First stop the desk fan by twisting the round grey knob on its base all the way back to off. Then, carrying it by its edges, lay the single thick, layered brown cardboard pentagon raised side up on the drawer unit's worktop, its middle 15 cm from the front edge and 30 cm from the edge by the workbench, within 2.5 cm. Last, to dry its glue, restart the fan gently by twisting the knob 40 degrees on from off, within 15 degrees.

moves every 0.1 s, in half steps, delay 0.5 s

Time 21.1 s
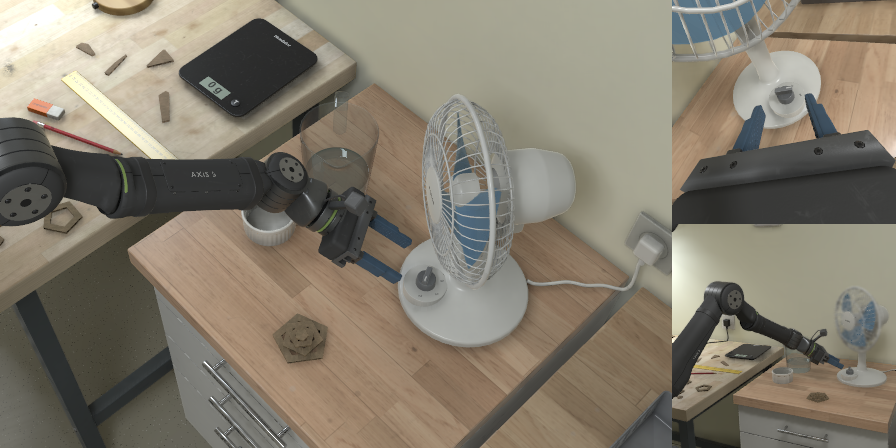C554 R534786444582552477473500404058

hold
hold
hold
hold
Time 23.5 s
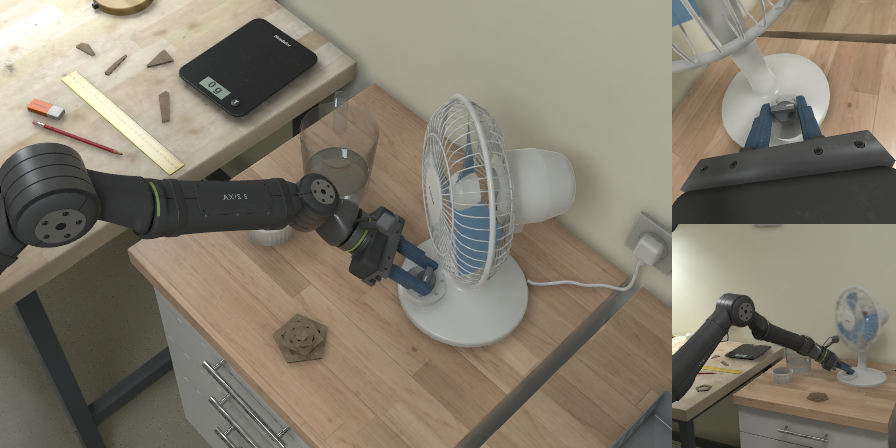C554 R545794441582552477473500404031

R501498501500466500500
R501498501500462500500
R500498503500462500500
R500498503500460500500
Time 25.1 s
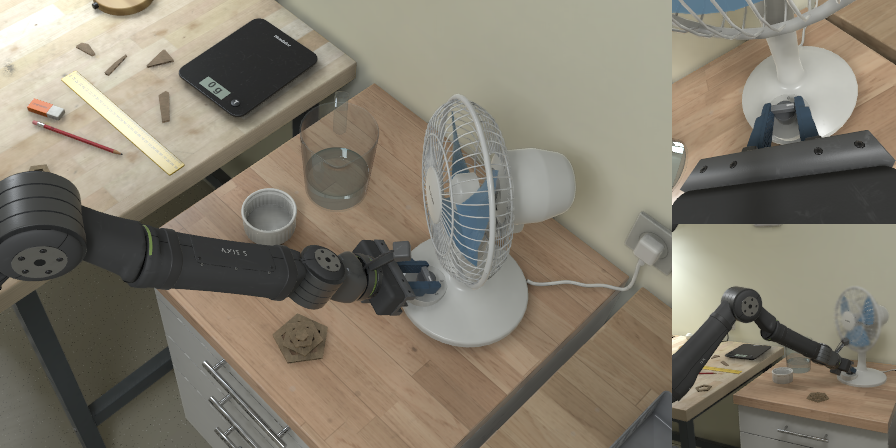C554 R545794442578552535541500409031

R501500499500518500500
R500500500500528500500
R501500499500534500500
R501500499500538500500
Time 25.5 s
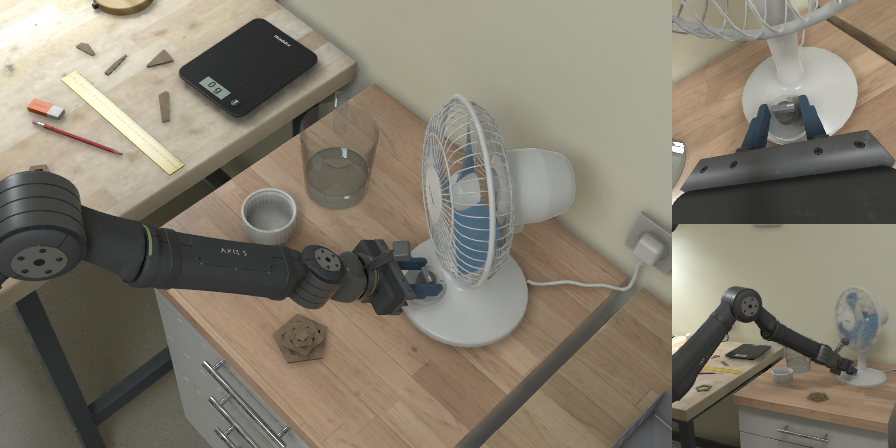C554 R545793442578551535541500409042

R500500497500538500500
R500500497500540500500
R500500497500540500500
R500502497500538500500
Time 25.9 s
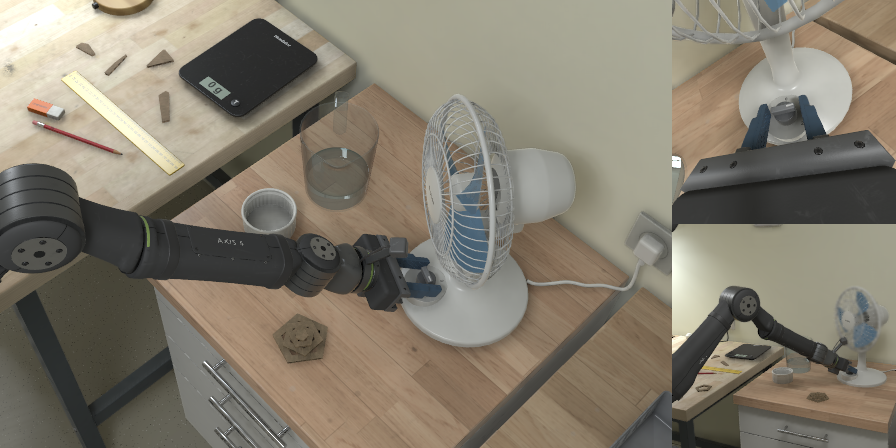C554 R545793442583551521524500403042

R500500497500536500500
R500500497500532500500
R497502500499524501500
R499500499500514500500
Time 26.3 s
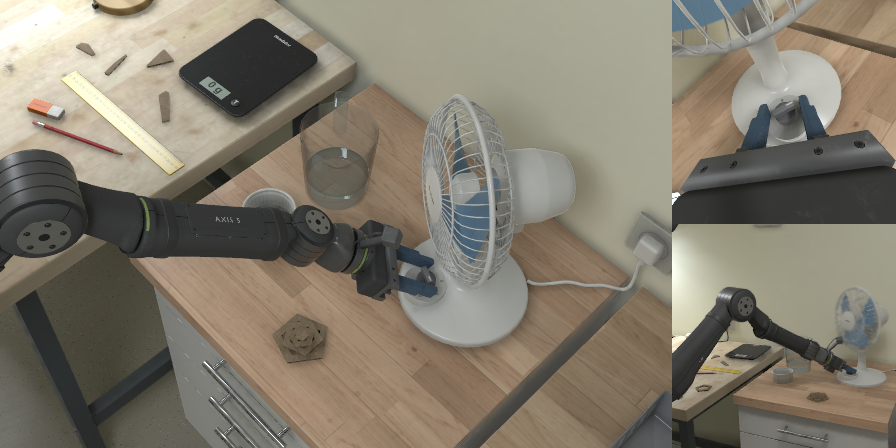C554 R546793441586551497497500400042

hold
hold
R500500500500500500486
hold
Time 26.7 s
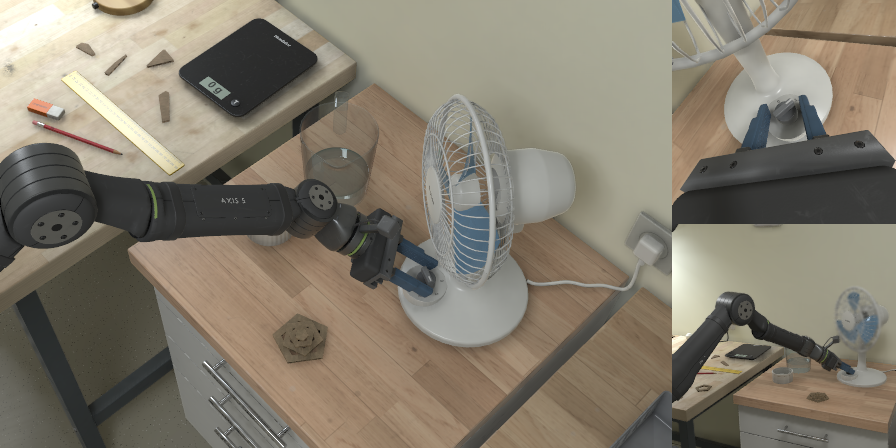C554 R545794441583552480477500403042

hold
hold
hold
hold
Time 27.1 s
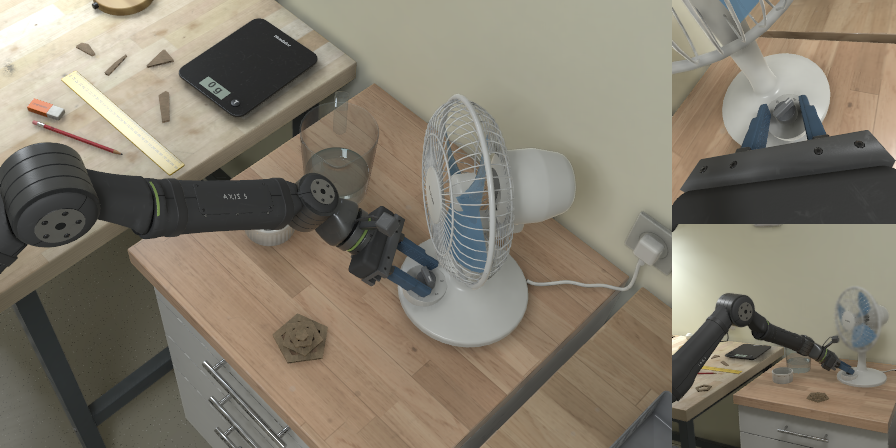C554 R545793441582552477473500404042

R501500499500498500500
R500500500500492500500
R501500501500482500500
R501500501500472500500
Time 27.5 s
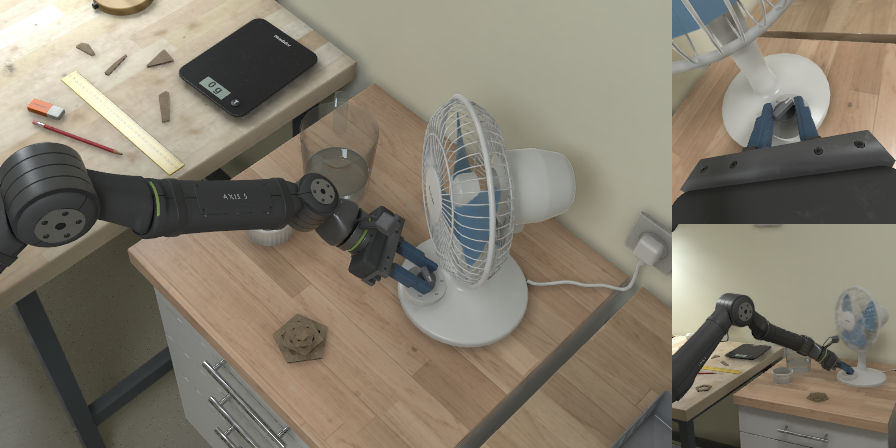C554 R545793441582552477473500404031

R501500501500466500500
R501500501500462500500
R503500503500462500500
R503500503500462500500
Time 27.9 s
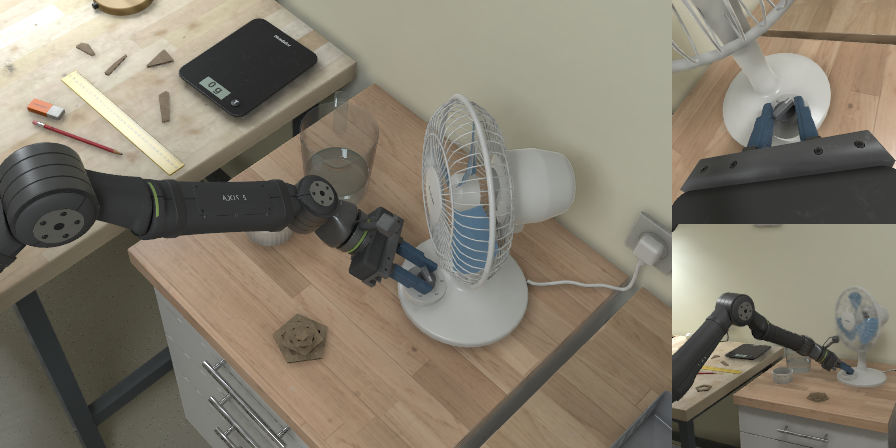C554 R545793441583552480476500403031

R503500503500462500500
R503500503501462499500
R500500503501462499500
R500500503500470500500
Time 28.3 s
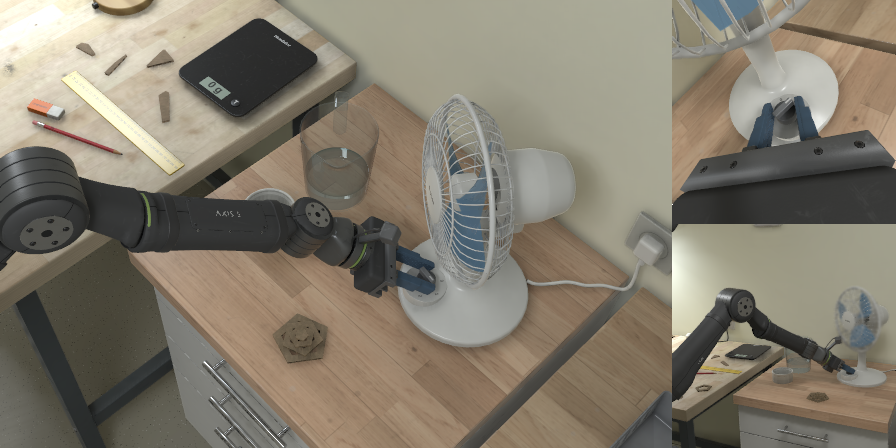C554 R545794442585552504504500400031

R501500501500476500500
R501500501500486500500
hold
hold
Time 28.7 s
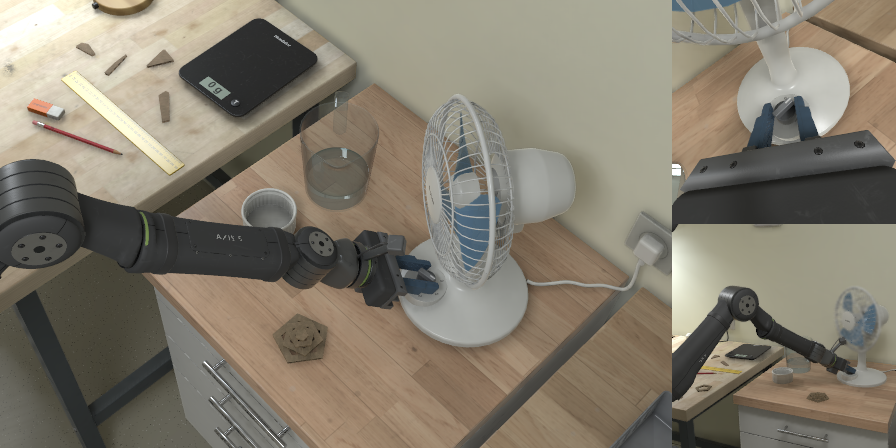C554 R545794442582552523527500404031

hold
hold
hold
hold
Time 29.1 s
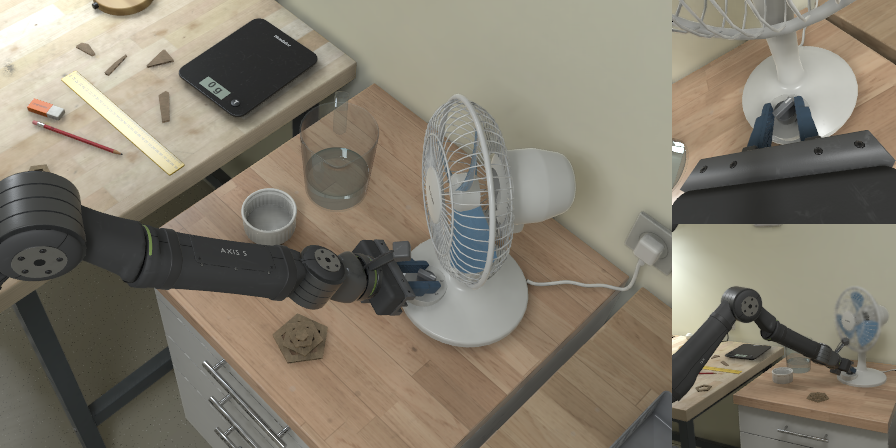C554 R545794442578552535541500409031

hold
hold
hold
hold
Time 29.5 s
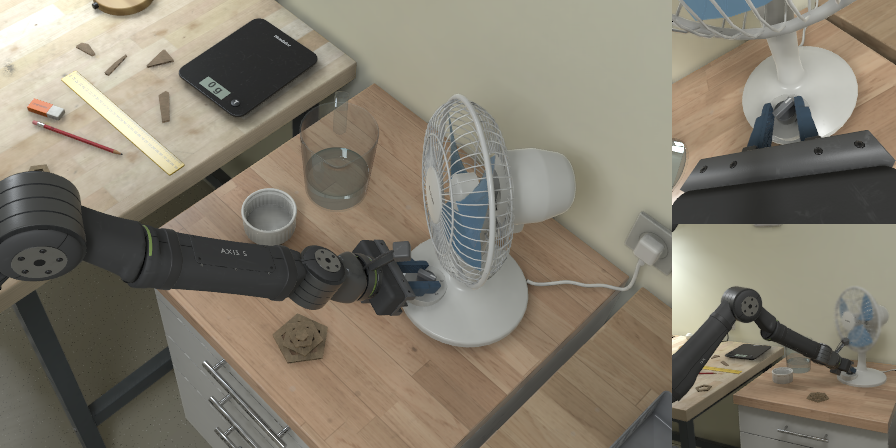C554 R545794442578552535541500409031

hold
hold
hold
hold
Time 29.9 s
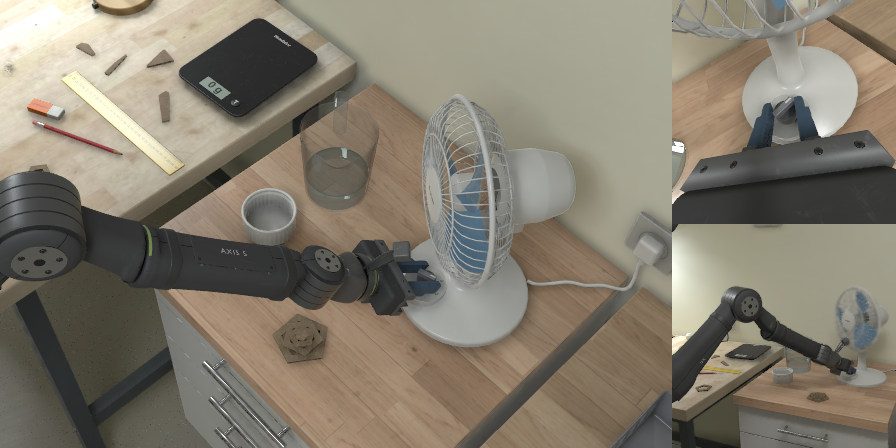C554 R545794442578552535541500409031

hold
hold
hold
hold
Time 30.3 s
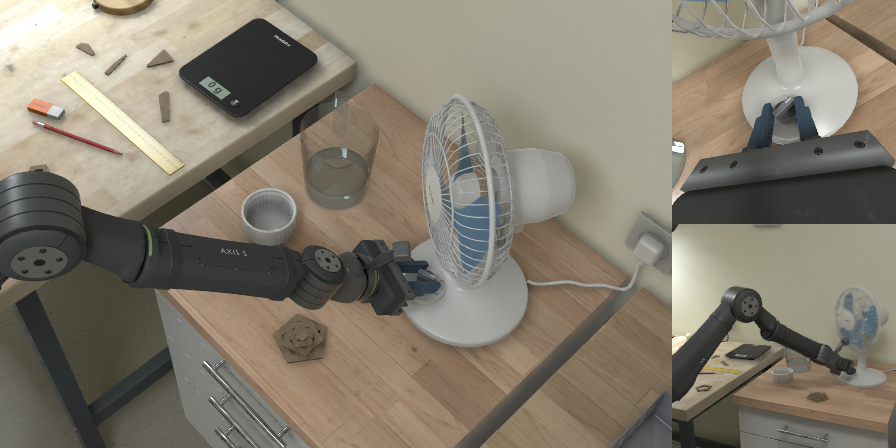C554 R545794442578552535541500409031

hold
hold
hold
hold
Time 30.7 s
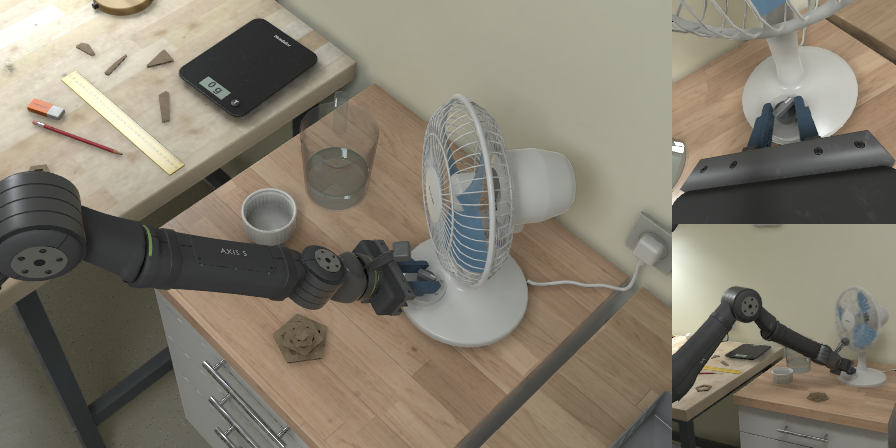C554 R545794442578552535541500409031

hold
hold
hold
hold
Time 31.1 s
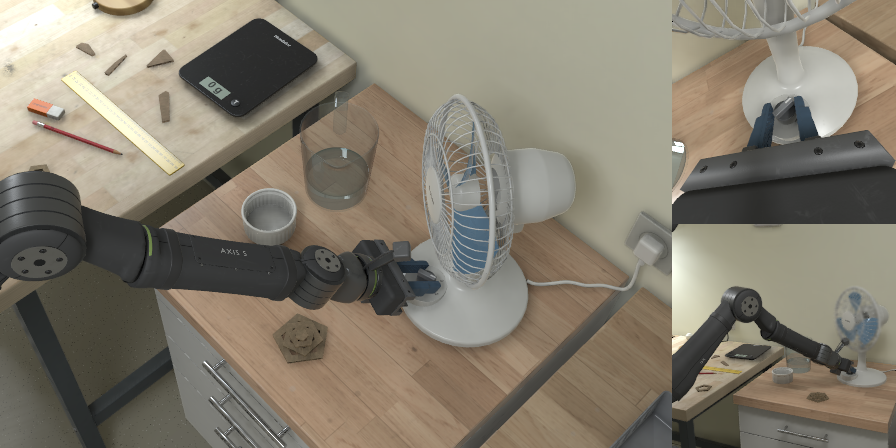C554 R545794442578552535541500409031

hold
hold
hold
hold
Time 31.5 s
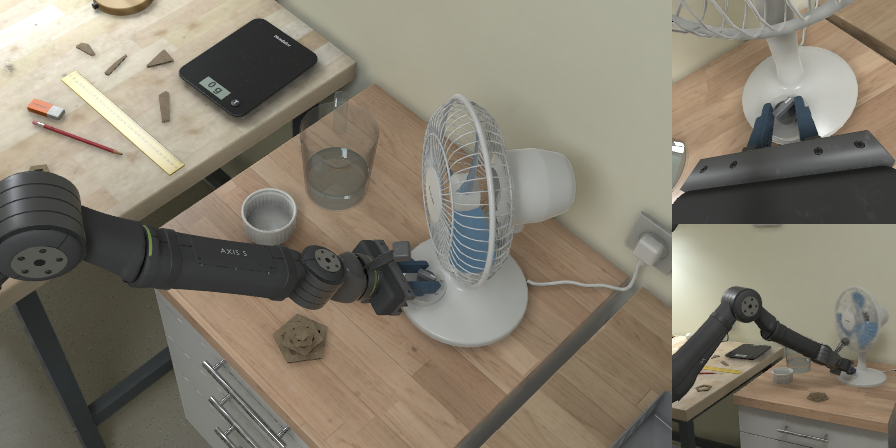C554 R545794442578552535541500409031

hold
hold
hold
hold
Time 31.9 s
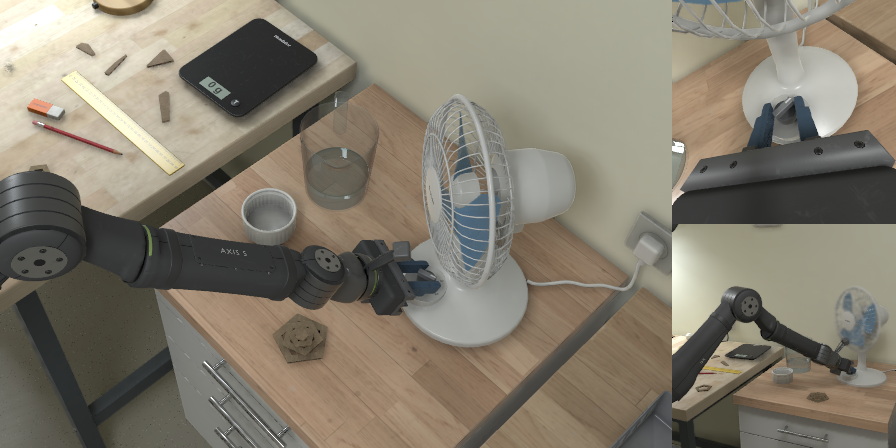C554 R545794442578552535541500409031

hold
R501500501500500500512
hold
hold
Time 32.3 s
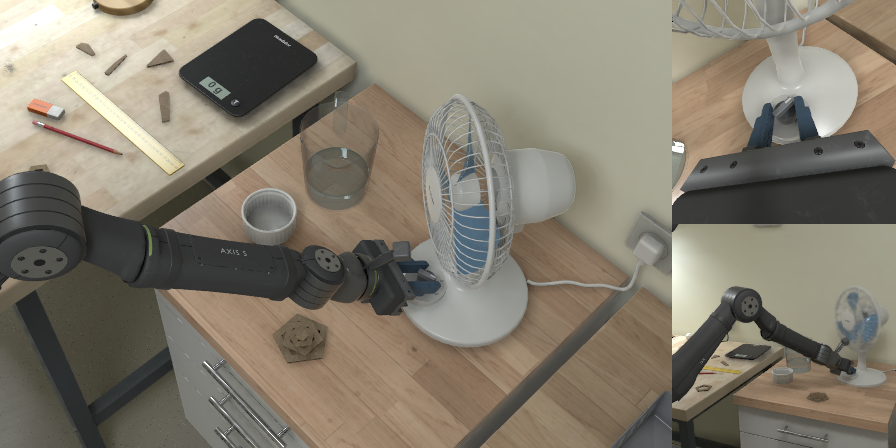C554 R545794442578552535541500409031

hold
R500500500
hold
R501500499500504500500
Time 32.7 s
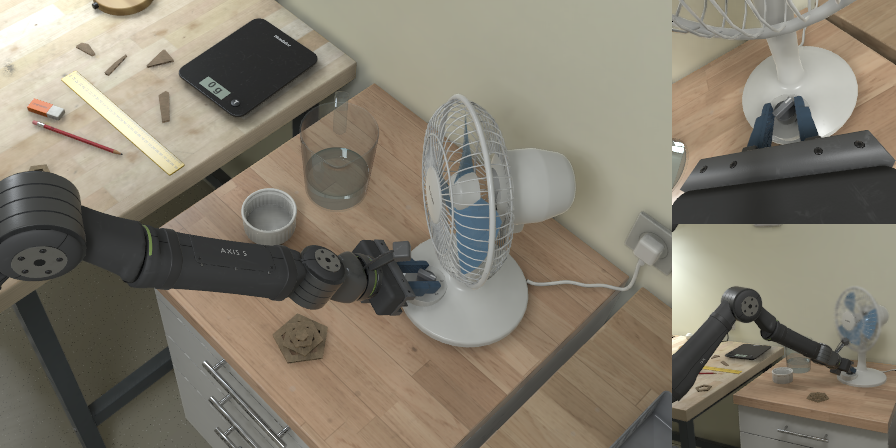C554 R545794442578552535541500409031

R501500499500512500500
R500500500500522500500
R500500497500532500500
R500500497500536500500
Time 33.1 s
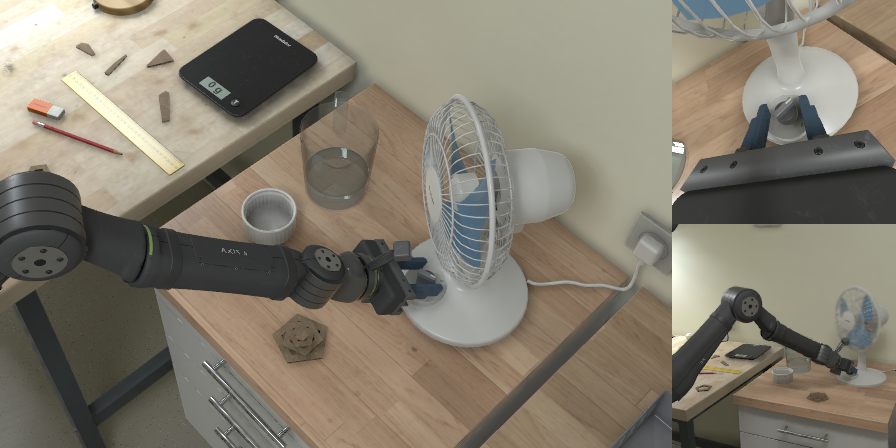C554 R545793443578552535541500409043

R500500497500538500500
R501500499500538500500
R500500497500538500500
R500500497500536500500
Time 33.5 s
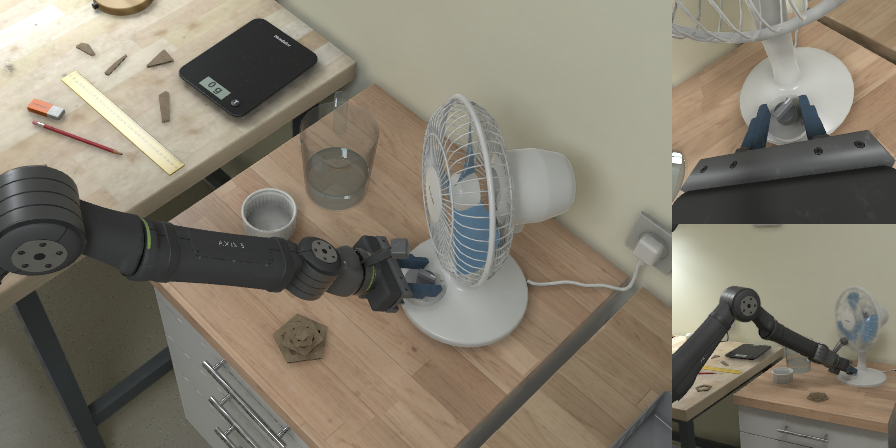C554 R545793442582551524528500404043

R500502497500536500500
R500500497499534501500
R499500499499528501500
R499500499500520500500
